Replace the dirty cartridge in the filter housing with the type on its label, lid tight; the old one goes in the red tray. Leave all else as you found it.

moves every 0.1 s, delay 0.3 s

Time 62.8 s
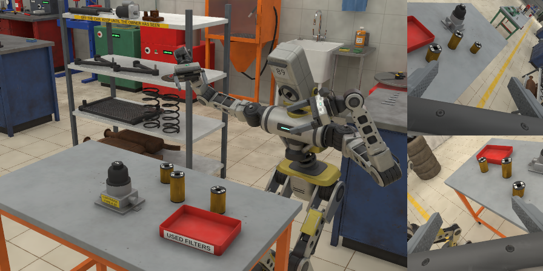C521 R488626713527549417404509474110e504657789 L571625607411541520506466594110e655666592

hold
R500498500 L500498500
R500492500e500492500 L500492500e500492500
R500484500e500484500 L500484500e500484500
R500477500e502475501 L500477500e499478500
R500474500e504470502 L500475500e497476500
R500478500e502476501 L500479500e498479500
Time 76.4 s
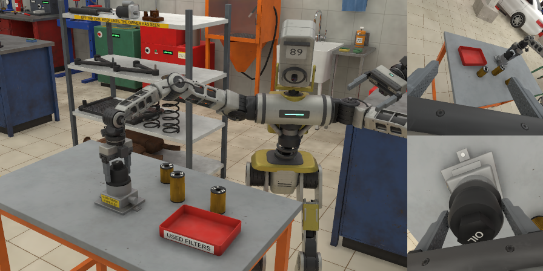C521 R423678602500600500579500561080e471608654 L623599584416541463449466579110e699639622

R501500500500557499500
R500500500500536499500
R500500500500513500500
R500500500
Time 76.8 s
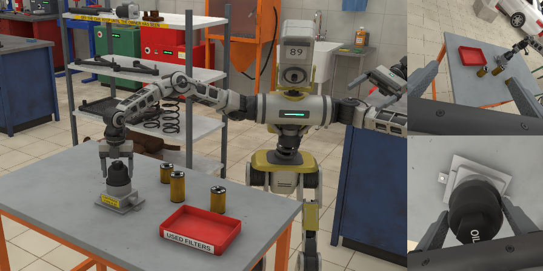C521 R424678601500600500598500479080e473606651 L623599584416541463449466579110e699639622

R500500500500500500500
hold
R500500500500497500460
R500500500500485500460
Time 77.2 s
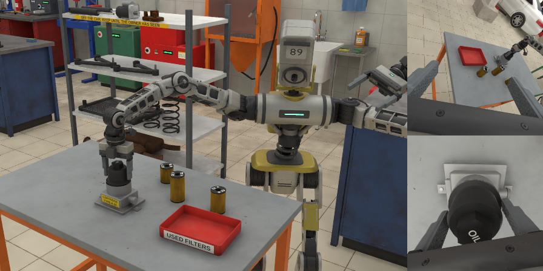C521 R423678602500600500594500467080e474606651 L623598584416541463449466579110e699639622

R500500500500470500460
R500499500500455500490
R500499500500445500490
R500499500500440500490
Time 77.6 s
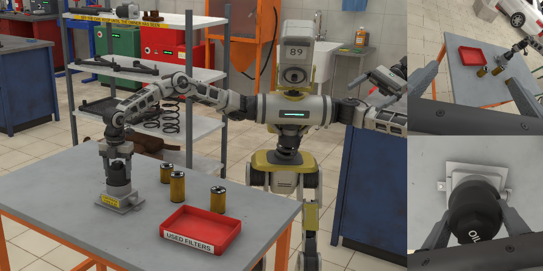C521 R423678602500600500599500489068e473606651 L623598584416541463449466579110e699639622

R500499500500439500500
R500499500500440500500
R499499500500440500500
R499499500500440500500
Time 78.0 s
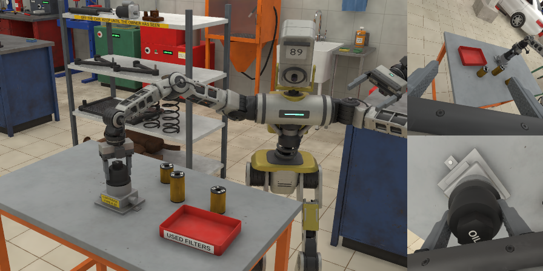C521 R424678602500600500574500567068e471608654 L623598584416541463449466579110e699639622

R499499500500440500500
R499499500500439500500
R499499499500439500500
R499499499500440500500
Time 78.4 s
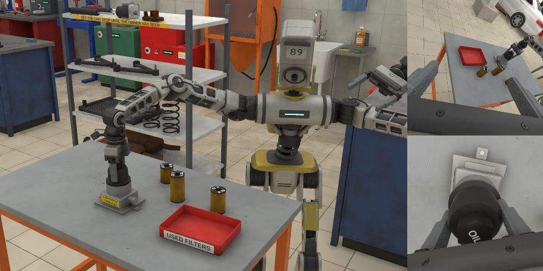C521 R424678602500600500495500600068e469611656 L623598584416541463449466579110e699639622

R499499499500440500500
R499499499500439500500
R499499499500439500500
R500499499500440500500
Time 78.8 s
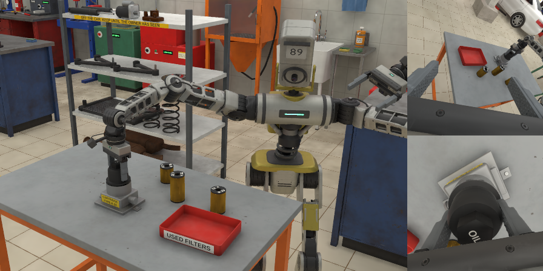C521 R424678602500600500419500558068e468613658 L623598584416541463449466579110e699639622

R500499499500440500500
R500499499500439500500
R500499499500439500500e497506502
R500499499500439500500
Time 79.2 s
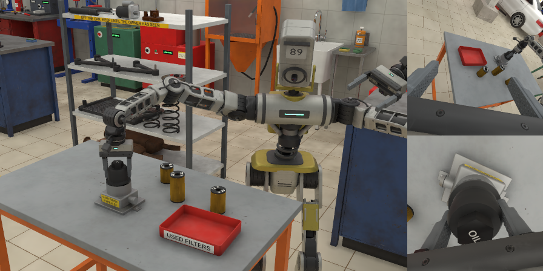C521 R423677602500600500404500473068e466614659 L623598584416541463449466579110e699639622

R500499499500440500500
R500499499500440500500
R500499499500439500500
R500499499500439500500
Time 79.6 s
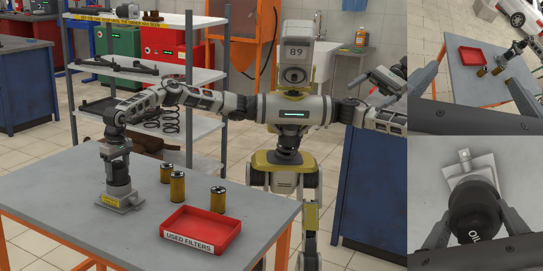C521 R423677602500600500460500408068e465616660 L623598584416541463449466579110e699639622

R500499499500444500500
R500499500500464500500
hold
hold
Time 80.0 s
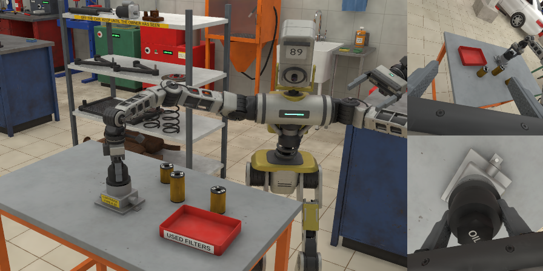C521 R423677602500600500545500411068e465618661 L623598584416541463449466579110e699639622

R500499500500500500500
R500499500500502500512
R500499500500515500500
R500500500500530500500
R500501500500545500500e499501498
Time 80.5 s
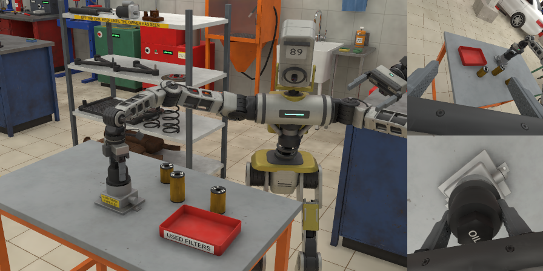C521 R423677602500600500555500416068e465618661 L623599584416541463449466579110e699639622

R501501500500555500500
R500500500500559500500
R500499500500560500500
R500500500500561500500
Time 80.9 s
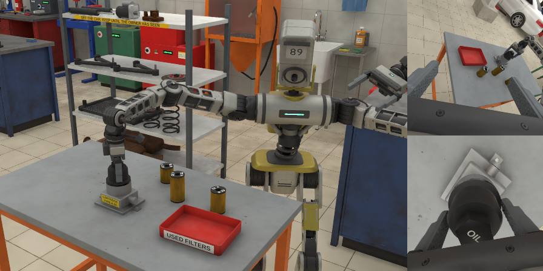C521 R423677602500600500507500400080e465617660 L623599584416541463449466579110e699639622

R500500500500561500500
R500500500500561500500
R500500500500560500500
R500500500499560500500
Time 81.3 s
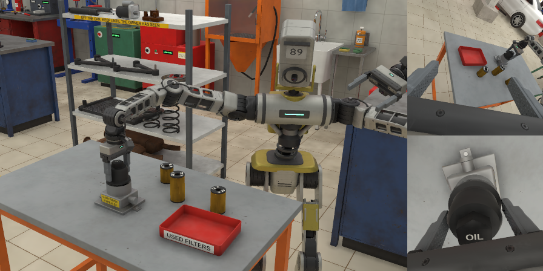C521 R423677602500600501427500432080e466615659 L623599584416541463449466579110e699639622

R500500500499560500500e500498501
R500500500500561500500
R500501500501561500500
R500500500500560500500
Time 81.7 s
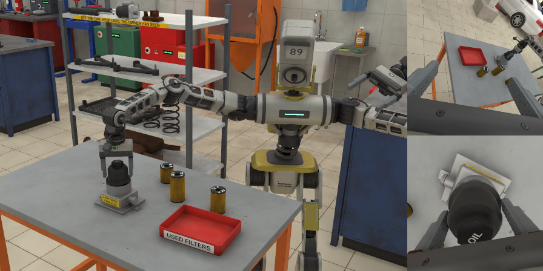C521 R423677602500600500401500514080e467614659 L623599584416541463449466579110e699639622

R500500500500560500500
R500500500500561500500
R500500500500561500500
R501500500500560500500
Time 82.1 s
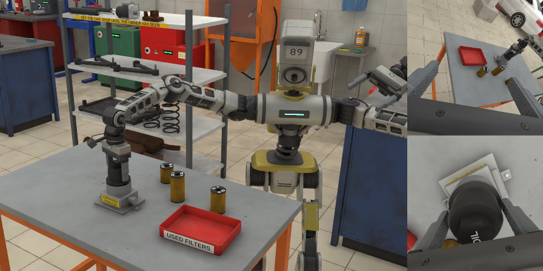C521 R423677602500600500449500586080e468612657 L623599584416541463449466579110e699639622

R500500500500560500500
R500499500500560500500
R500500500500561500500
R500500500500561500500
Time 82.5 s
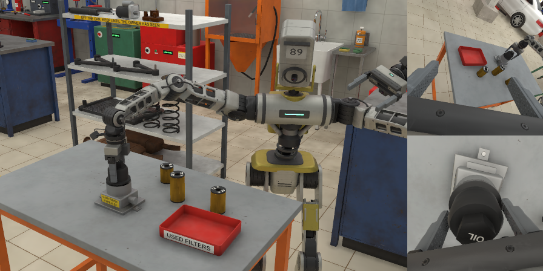C521 R423677602500600500535500594080e470609655 L623598584416541463449466579110e699639622

R500500500500560500500e503497496
R500500500500560500500
R500500500500556500500
R500500500500536500500
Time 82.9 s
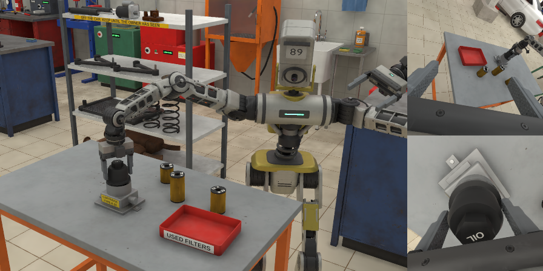C521 R423677602500600500595500531080e472607653 L623599584416541463449466579110e699639622

hold
R500500501500502500500
hold
hold
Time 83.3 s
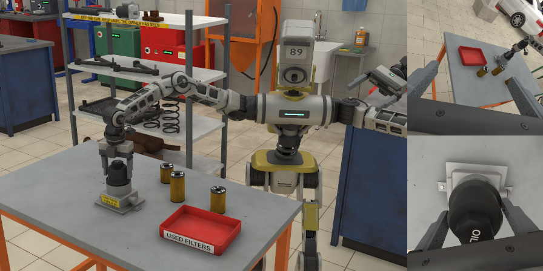C521 R423677601500600500595500469080e473606651 L623599584416541463449466579110e699639622

R500500500500485500460
R500500500500468500460
R500500500500454500490
R500500500500445500490
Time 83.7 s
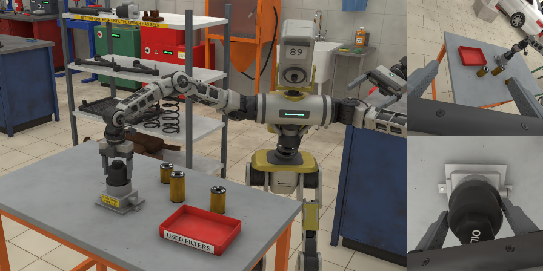C521 R423677602500600500594500467080e473606652 L623599584416541463449466579110e699639622

R500500500500440500490
R500500500500439500500
R500500500500439500500
R500500500500440500500
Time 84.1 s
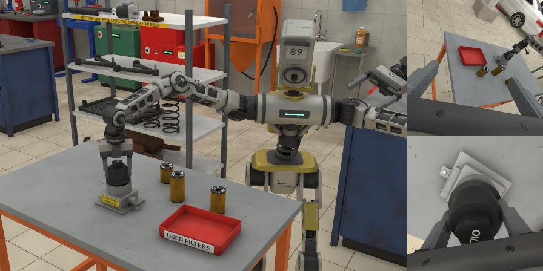C521 R424677602500600500592500539068e471608654 L623599584416541463449466579110e699639622

R499500500500440500500
R499500500500439500500
R499500500500439500500
R499500500500439500500
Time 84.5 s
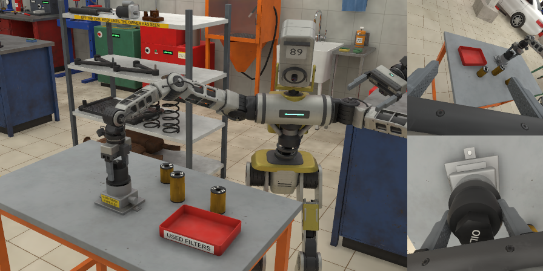C521 R424677602500600500527500596068e469610656 L623598584416541463449466579110e699639622

R499500499500439500500
R499500499500440500500
R499500499500440500500
R499500499500439500500
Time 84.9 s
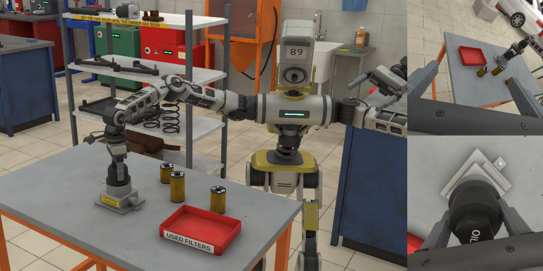C521 R424677602501600500441500581068e468612658 L623598584416541463449466579110e699639622

R500500499500439500500
R500500499500439500500
R500500499499439500500
R500500499499439500500
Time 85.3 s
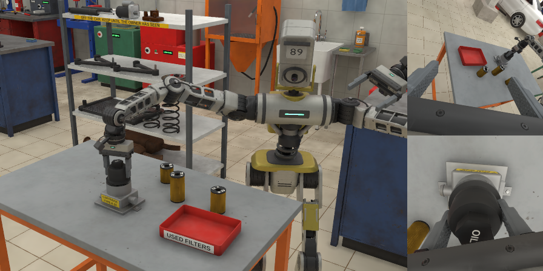C521 R424677602500600501400500505068e467614659 L623598584416541463449466579110e699639622

R500500499500440500500
R500500499500440500500
R500500499499439500500
R500500499500439500500e497507503
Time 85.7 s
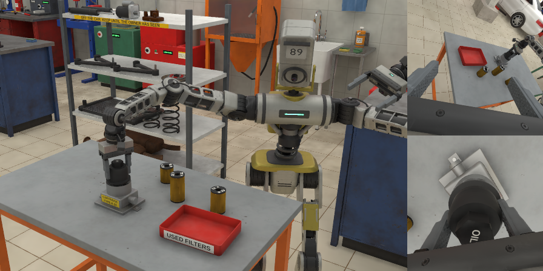C521 R423677602500600501434500425068e466616659 L623598584416541463449466579110e699639622

R500500499500439500500
R500500499500443500500
R500500499500464500500
R500500500500487500500
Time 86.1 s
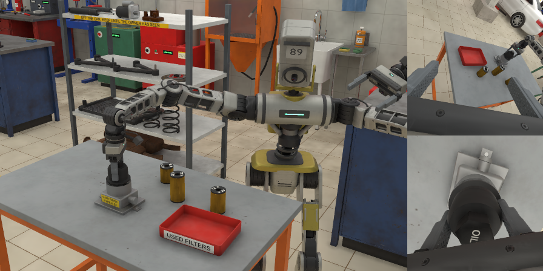C521 R423676602500600500517500401068e465618661 L623598584416541463449466579110e699639622

hold
hold
R500500500500514500511
R500500499500529500500
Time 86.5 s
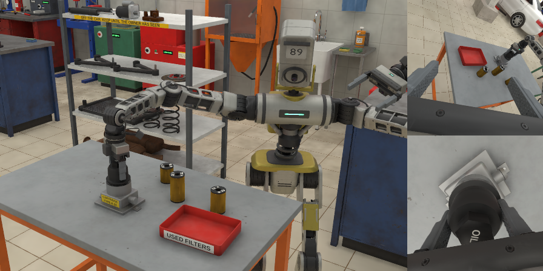C521 R423676602500600500557500418068e465618661 L623598584416541463449466579110e699639622

R500500499500543500500
R500501500500552500500
R500500501499556500500
R500500501499557500500
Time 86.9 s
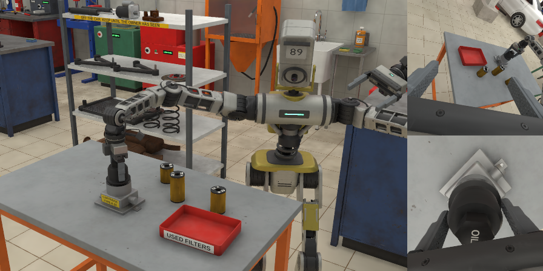C521 R423676601500600500531500405079e465617660 L623599584416541463449466579110e699639622

R500500500500557500500
R500500499500557500500
R500500500500557500500e501499499
R500500501500557500500
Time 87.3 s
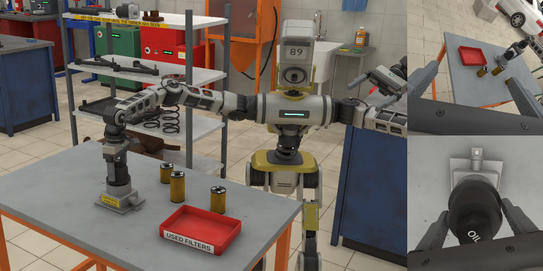C521 R423677602500600500452500413079e466616660 L623598584416541463449466579110e699639622

R500500500500557500500
R500500499500556500500
R500500500500556500500
R500501500500557500500
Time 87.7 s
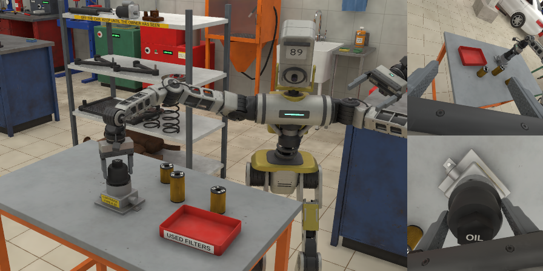C521 R423677602500600501402500478079e467615659 L623598584416541463449466579110e699639622

R500500500499557500500
R500500500500553500500
R500500500500533500500
R500500500500512500500
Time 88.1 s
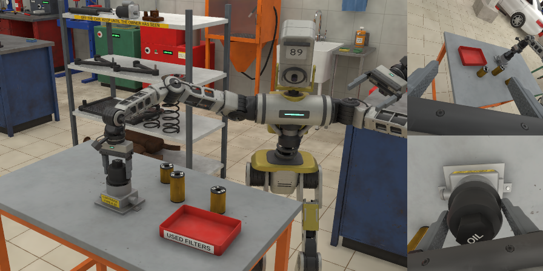C521 R423677602500600500418500558079e468613658 L623598584416541463449466579110e699639622

R501500500500502500500
hold
hold
R500500500500485500460
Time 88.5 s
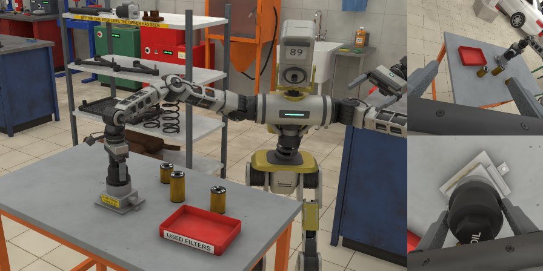C521 R423677602500600500447500585079e468612657 L623599584416541463449466579110e699639622

R500499500500469500460
R500499500500455500460
R500499500500446500490
R500499500500442500490
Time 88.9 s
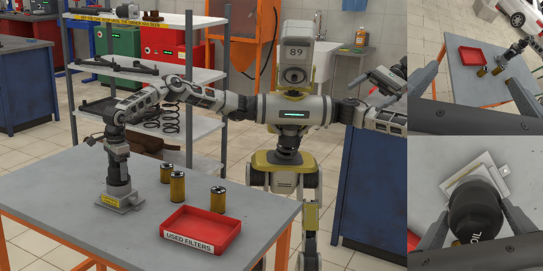C521 R423677602500600500430500572068e468612658 L623598584416541463449466579110e699639622

R500499500500441500490
R500499499500441500500
R500498499500441500500e496507503
R500498500500441500500
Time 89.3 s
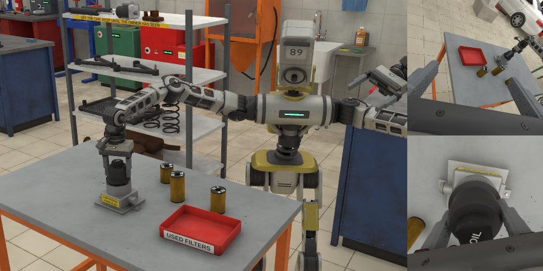C521 R423677602500600500400500497068e467614659 L623598584416541463449466579110e699639622

R500498500500441500500
R500498499500441500500
R500498499500441500500
R500498499500441500500
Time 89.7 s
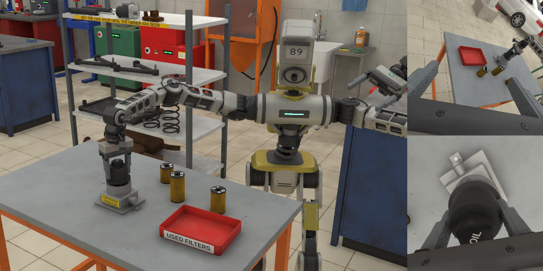C521 R423676602500600500438500422068e465616660 L623599584416541463449466579110e699639622

R500498499500441500500
R500497499500441500500
R500499500500445500500
R500500500500465500500
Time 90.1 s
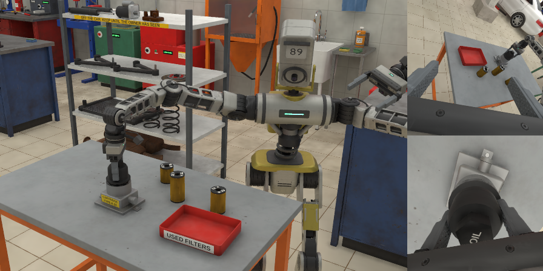C521 R423676602500600500520500402068e465617660 L623598584416541463449466579110e699639622

R500500501500486500500
hold
hold
R500487500500505500500
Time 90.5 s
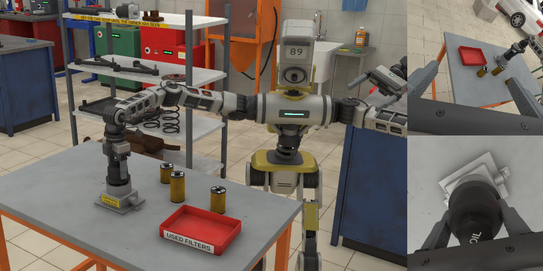C521 R423676602500600500567500426068e465618661 L623599584416541463449466579110e699639622

R500472499500512500500
R502455498500527500500
R505447495500540500500
R515454483500545500500
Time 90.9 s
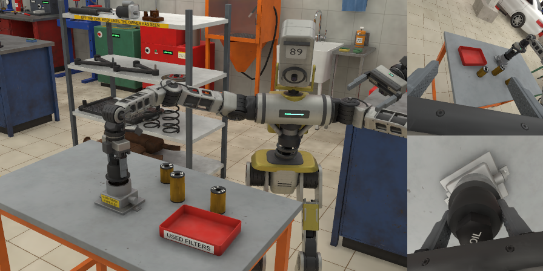C521 R423672602500600500563500423068e465617661 L622599584417541463449466579110e699639622

R525469471501546500500
R533488461501547500500
R538504456500548500500e517500471
R536520458499549500500
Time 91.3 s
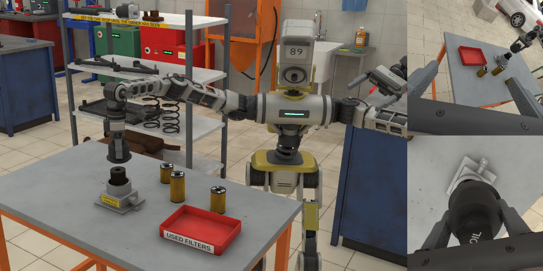C521 R429652595500600500502500400068e472607651 L623598584416541463449466579110e699639622

R531532463499550500500
R521546475500550500500
R511556487499549500500
R503561496499549500500
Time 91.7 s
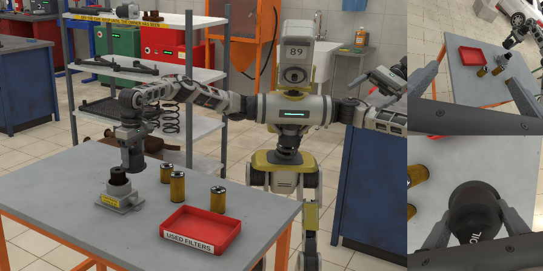C521 R444658577500600501436500423068e479609640 L623599584417541463449466579110e699639622

R500561500499549499500
R499555501500542500500
R499546501500532500500
R500532500499518500500
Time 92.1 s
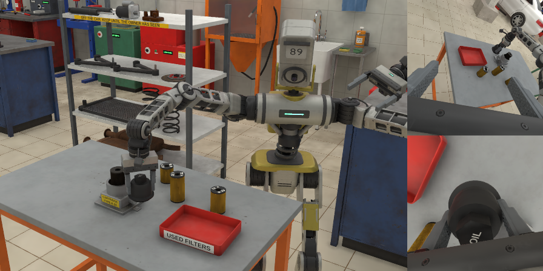C521 R447684573500600500401500485068e478616637 L623598584416541463449466579110e699639622

R500519500e503504496
R500508500
hold
hold
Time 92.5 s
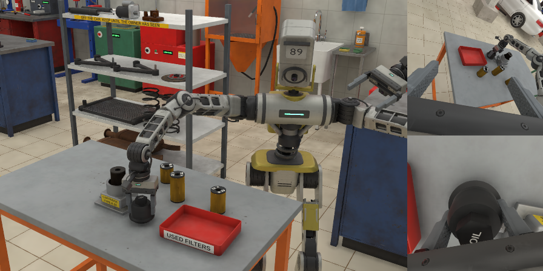C521 R447699574500600500401500516068e478621635 L623599584416541463449466579110e699639622

R500501500500500500500
hold
hold
R500501500500500500527
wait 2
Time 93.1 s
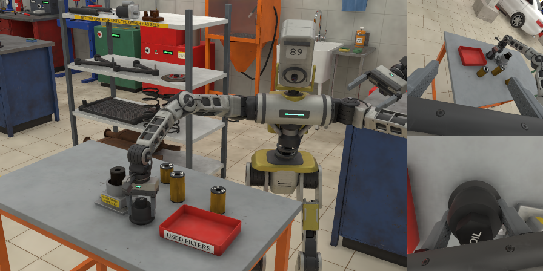C521 R447699574500600500401500515068e479621634 L623599584416541463449466579110e699639622

hold
R500499501
R499494500
R499486500500501500500
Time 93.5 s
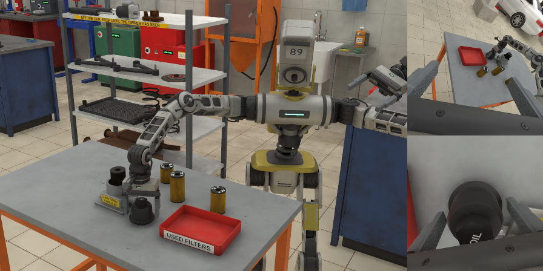C521 R447699574500600500401500515095e479621634 L623599584416541463449466579110e699639622

R500474500499506500500
R500463500498511502500
R496452504493516506500
R491446510489518509500
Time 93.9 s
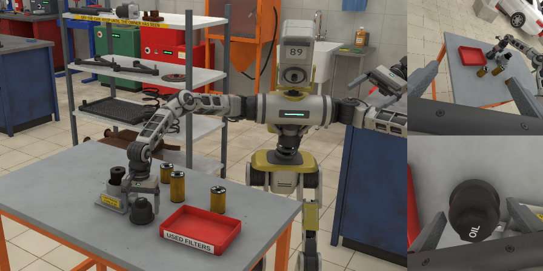C521 R447695574500600500401500517095e479619635 L623599584416541463449466579110e699639622

R485451524486519510500e489460554
R480461535486519510500e488468563
R477471542486518510500
R475477546486518509500
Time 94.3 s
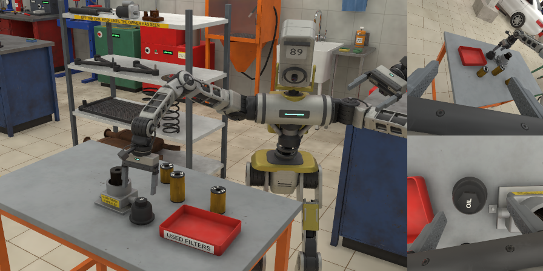C521 R443672579487598487410494544095e477601651 L623599584416541463449466579110e699639622

R473491542486517508500
R471505535486516508500
R472521519488515508500
R476532504488514508500
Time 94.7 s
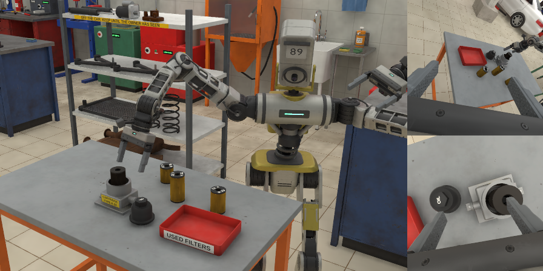C521 R433663597468591472426494567095e475592676 L623598584416541463449466579110e699639622

R483533495492510505500e500504477
R491526494496504502500e494510484
R495514496498502501500e495508491
R498505498e499502496
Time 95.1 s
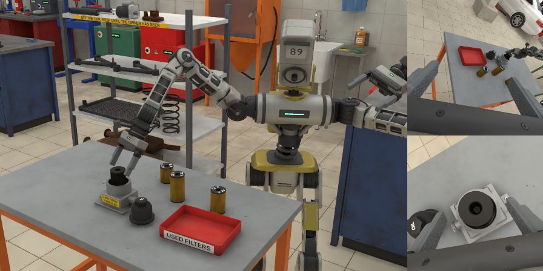C521 R423673602454582466439499579095e477590676 L623598584416541463449466579110e699639622

Re500500499
hold
R500500501500500500460
R500501501500500500460
